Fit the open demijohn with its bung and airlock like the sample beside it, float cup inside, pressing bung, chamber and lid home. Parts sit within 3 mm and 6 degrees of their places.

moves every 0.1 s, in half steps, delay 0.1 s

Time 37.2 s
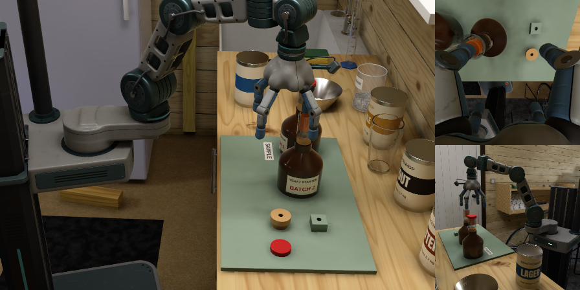C533 R545676542500600500429500430144t500418657i581500657m500582658r418500657e488627583

R503502499
R504500497
R504500497
R504500497
R504494497
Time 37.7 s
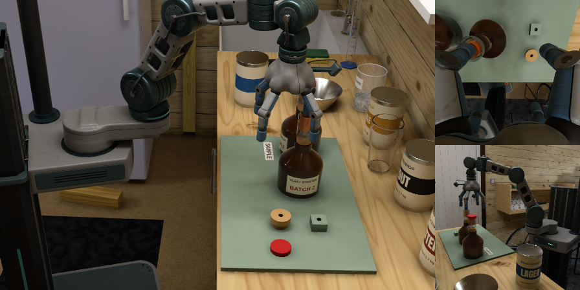C533 R546677542500600500429500430144t500418657i581500657m500582658r418500657e489628582

R505486498
R504474505
R501468514
R504472530
R508482545
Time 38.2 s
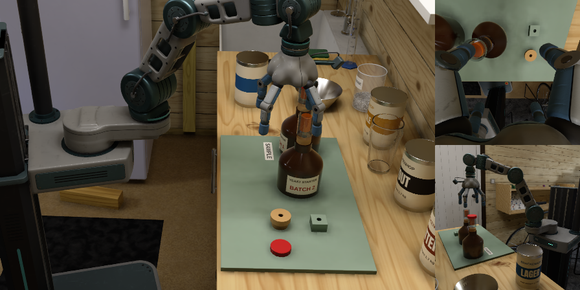C533 R547671544500600500429500430144t500418657i581500657m500582658r418500657e490628582

R511492560
R511498565
R506500544
hold
hold
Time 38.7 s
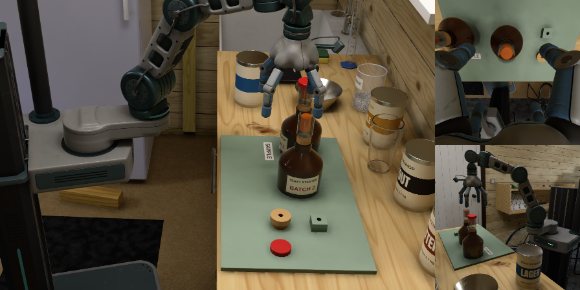C533 R549670557500600500429500430144t500418657i581500657m500582658r418500657e489627589

hold
R498488492499500497500t500506500i494500500m500494500r507500500
R496478478497500494500t500512500i488500500m500488500r513500500
R490486447491500486500t500512500i488500500r513500500
R485504422485500478500t500512500i488500500m500489500r513500500
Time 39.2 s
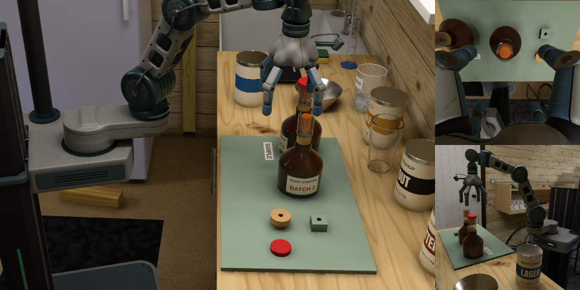C533 R549667553504600498429501430128t500427657i574500657m500574658r427500657e486626588

R484524412479500475500t500512500i488500500m500489500r513500500
R483540414477500476500t500512500i488500500m500488500r513500500
R484554416474500477500t500512500i488500500m500489500r512500500
R482560420473502479500t500512500i488500500m500489500r512500500
R483566425471502482500t500512500i488500500m500488500r512500500
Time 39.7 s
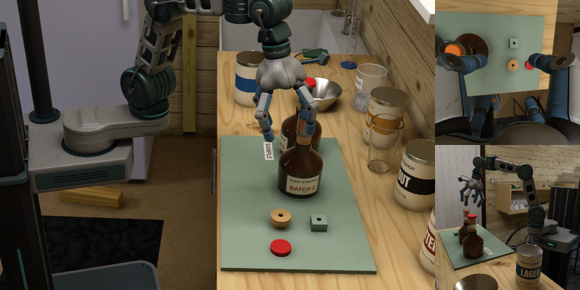C533 R545676529524595479429502429094t500445658i557500658m500559658r445500657e475623592

R485572431474502486500t500512500i488500500m500488500r512500500
R487578436481502492500t500505500i489500500m500488500r505500500
R489582440491502500500t500504500i495500500m500494500r505500500
R490586442502502505500i496500500m500495500r503500500
R491590445508502511500t500508498i490500497m500490497r511500497
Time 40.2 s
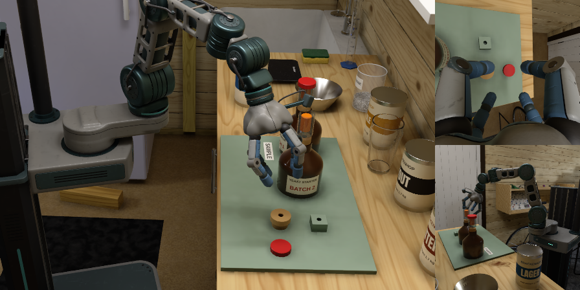C533 R542696511530588465428497431067t500457658i543500658m500544658r457500657e477624586

R493590453509500512500t500501500i498500500m500498500r501500500
R498584462510500510500
R500566475510500507500
R501546485506500506500
R503524495
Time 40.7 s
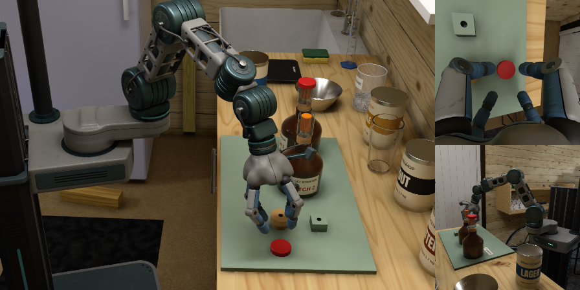C533 R540718501522594473428496431062t500459657i540500657m500541658r459500657e485631571

Ri501500500
hold
hold
R502504496505500503500
R504508493511500508500
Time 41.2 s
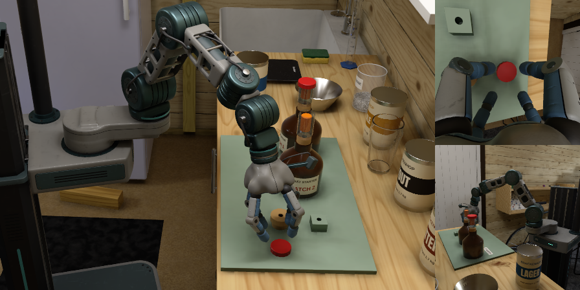C533 R541720501521594473428496430063t500459657i541500658m500541658r459500657e486632570

R509512487517500514500
R513516484523500517500
R512520486524500520500
R509524487524500520500
R508522493519500515500
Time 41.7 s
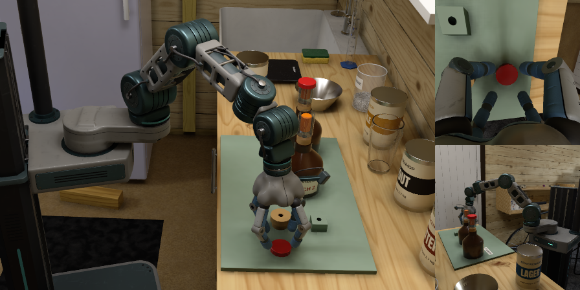C533 R543724498506599491429498430063t500459657i541500658m500541658r459500657e495641555

R505522496513500509500
R502522501507500504500
R499520502
R500512500
hold
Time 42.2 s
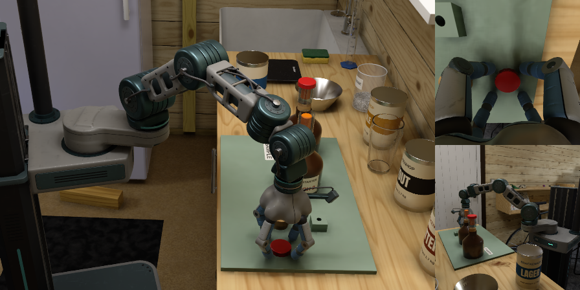C533 R544730497500600500428500430063t500459657i541500658m500541658r459500657e497646550

hold
Rt500505500i495500500m500495500r505500500
hold
Rt500505500i495500500m500494500
Rt500505500i495500500m500494500r505500500
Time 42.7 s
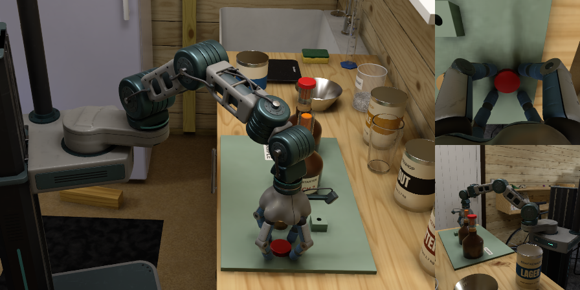C533 R543730497500600500428500430056t500464657i537500658m500539658r463500657e497646550

Rt500505500i495500500m500494499r505500500
Rt500505500i495500500m500493499
Rt500505500i495500500m500493499r505500500
Rt500505500i495500500r505500500
Rt500501500i499500500m500501500r501500500
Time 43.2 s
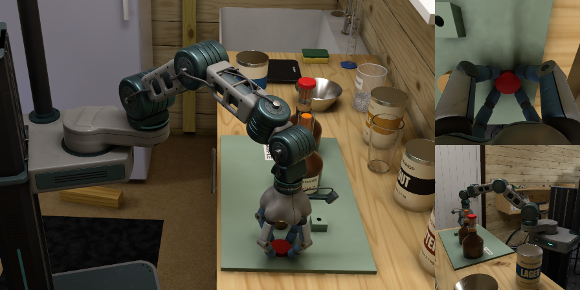C533 R544730498500600500429500430043t500470658i531500658m500533658r468500658e497646550

R496502498t500503498i495500498m500495498r504500498
Rt500506497i490500496m500490496r509500496
Rt500507497i488500495m500488496r511500496
R500490500i489500496
R499470502496500498500
R500442509489500492500
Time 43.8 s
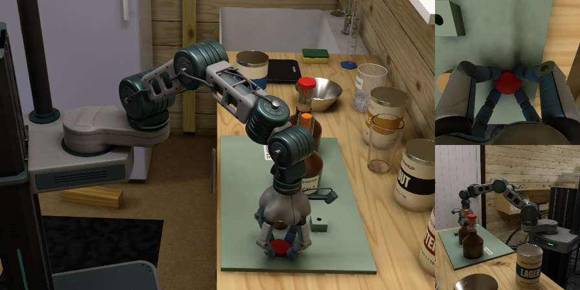C533 R544728497500600500429500430041t500471657i530500657m500532657r469500657e497645551

R500416521482500483500
R501400532476500478500
R501396541472500476500
R501398548472500476500
R500402555472500476500
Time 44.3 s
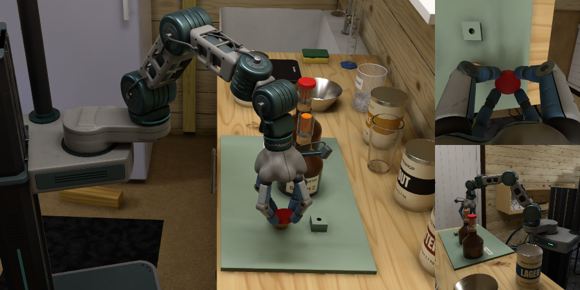C533 R544704504519596479428499430041t500471657i530500657m500532657r469500657e484628574

R502408560477500479500
R502412567484500483500
R504420573496500491500
R504426577507498499500
R507436583517498507500
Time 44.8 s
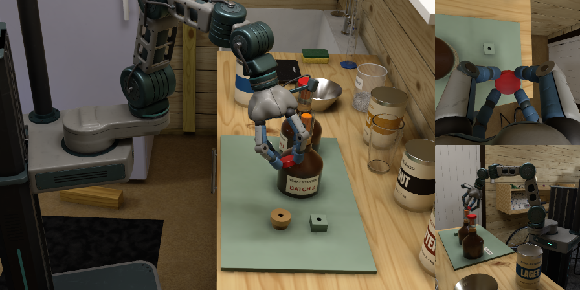C533 R545680522533588467428500430041t500471657i530500657m500532657r469500657e472621595

R508450591522498514500
R512468584520498513500
R515484565515498510500
R512494541510500507500
R507498517505500503500
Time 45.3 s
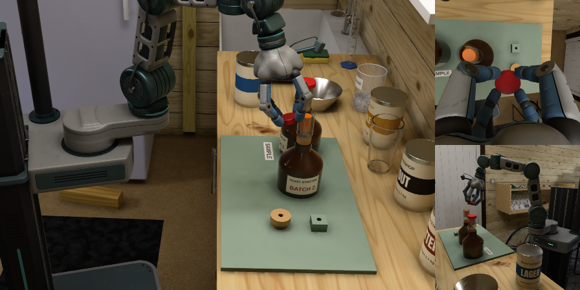C533 R547670543526595480429504429041t500471657i530500657m500532657r469500657e474621597

hold
hold
R502502501
R506502506504500502500t500508497i486500495m500486495r513500495
R514502512506500506500t500509497i485500494m500485495r514500495
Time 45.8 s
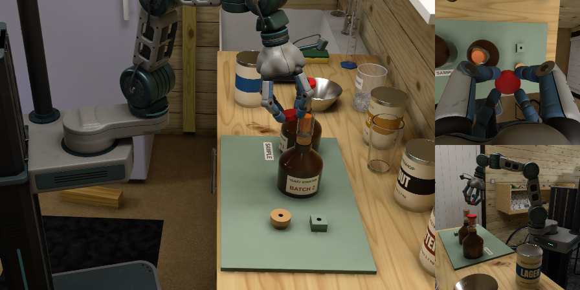C533 R548670544525595482429505430041t500471657i530500657m500532657r469500657e474621596

R525502520511500513500
R540502535517498518500
R549504540518498521500
R548506537516500525500
R540512535513500523500
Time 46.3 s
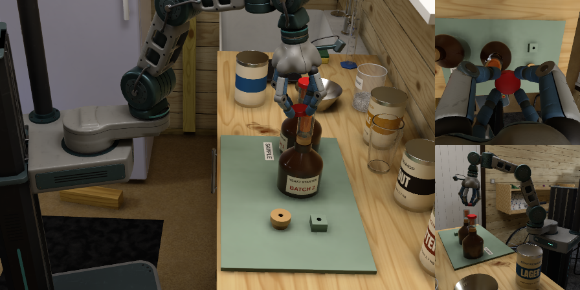C533 R557671552511599494429504430041t500471657i529500657m500531657r469500657e491628587

R524520522510500515500
R510522510505500507500
R503518504
R500514500
hold
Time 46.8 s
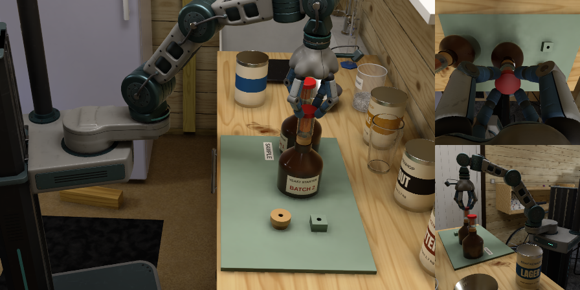C533 R561676556500600500429500430041t500471657i529500657m500531657r469500657e497632584

R500502500
R500500500
hold
hold
R500510500t500515493i475500488m500475488r525500488
R500520500t500524488i463500479m500463479r537500479
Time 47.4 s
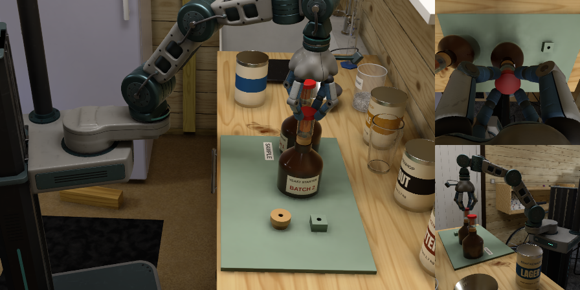C533 R561677556501600500429500430040t500472657i529500657m500531657r470500657e497632585

R500520500t500525487i462500477m500461477r538500477
R501526498i462500477
R501528498t500525487
R501530498i462500477
R504530497
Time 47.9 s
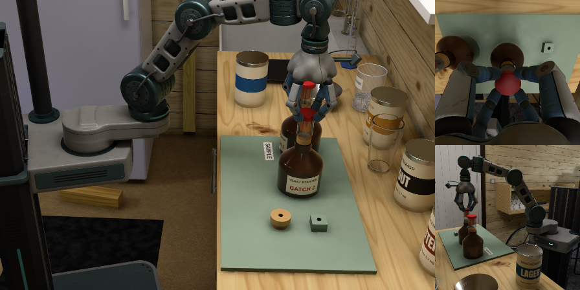C533 R561678557502600499429501430039t500472656i529500657m500530656r471500656e496631585

R503528499
R503516499
R503506499
R501498498
R501494498
R501494498
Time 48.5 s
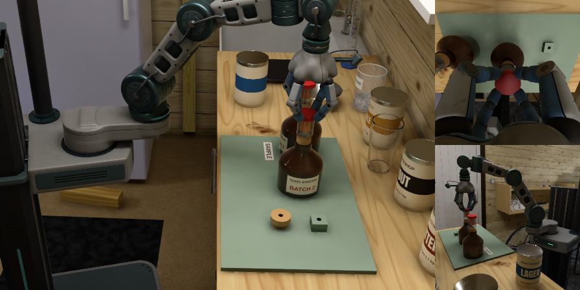C533 R561677556500600500429500430039t500472656i529500657m500530656r471500656e497632585

R500494500
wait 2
R500496500t500519491i470500484m500470485r530500485
Rt500507497i489500496m500489496r511500496
R500498500t500499500i501500500m500501500r499500500
R500500500t500497500i503500500m500503500r497500500
R500500500t500495500i505500500m500505500r496500500
R500496500t500481501i519500500m500517500r483500500
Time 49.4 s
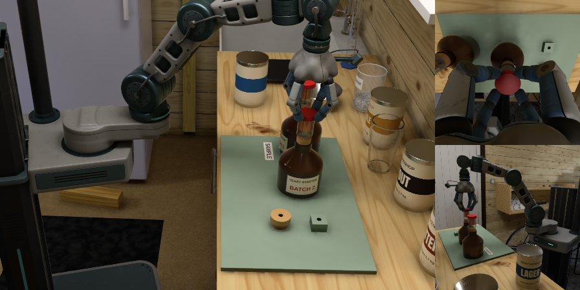C533 R561677556501600500429500430045t500469656i531500657m500534657r467500657e497631585

R500482500499500497500t500479501i521500500m500519500r479500500
R497466501498500492500i516500500m500514500r485500500
R486460504492500482500r493500500
R476462507486500472500
R464468512481500467500
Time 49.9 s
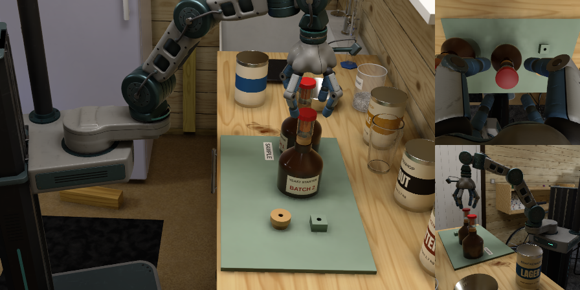C533 R560670556510599495429504430084t500448657i551500657m500551657r449500657e488626590

R459476512480500466500e385458570
R455484512480500466500e382470568
R447488510480502469500
R431486519484502480500
R419486524489502492500
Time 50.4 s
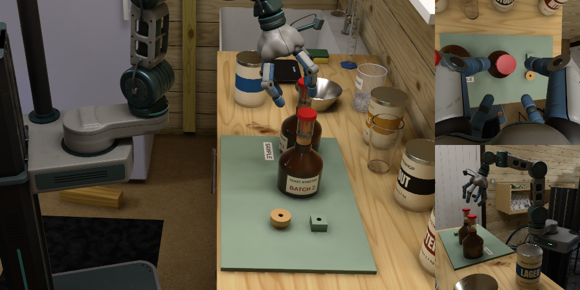C533 R548665560539589478431513429084t500448657i552500657m500552657r449500657e458620609

R426492519
R445498514500500504500
R472502505
hold
R500500500
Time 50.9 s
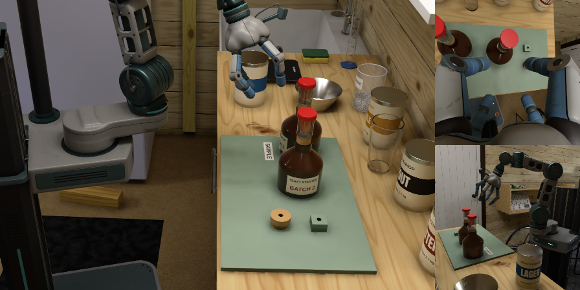C533 R534663564540588475431511428084t500448657i552500657m500552657r449500657e447621616

hold
hold
hold
R500500500
hold
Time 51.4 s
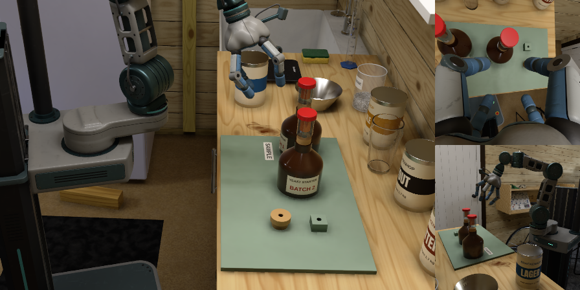C533 R534663564540588475431511428084t500448657i552500657m500552657r449500657e448621616

hold
hold
hold
hold
hold
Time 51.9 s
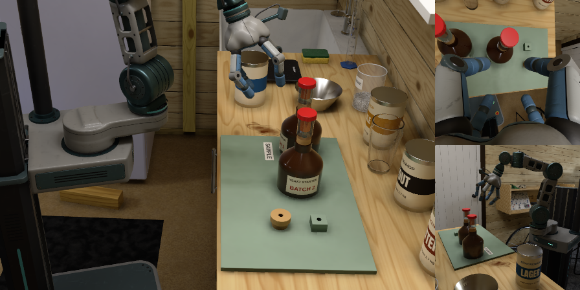C533 R534663564540588475431511428084t500448657i552500657m500552657r449500657e448621616

done
